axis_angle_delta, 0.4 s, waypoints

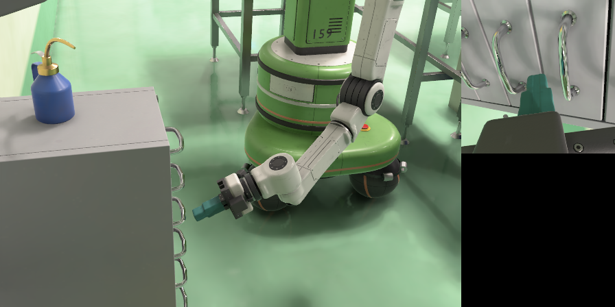R 549 -521 342, 1 -91 -40, 0 -40 91, 0. Camera 1586 -704 1142, -83 21 -51, 23 97 2

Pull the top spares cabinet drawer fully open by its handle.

position: 0.0 1.1 16.6; rotation: -1.00 -0.01 -0.02 14.6; gripper: 4.0
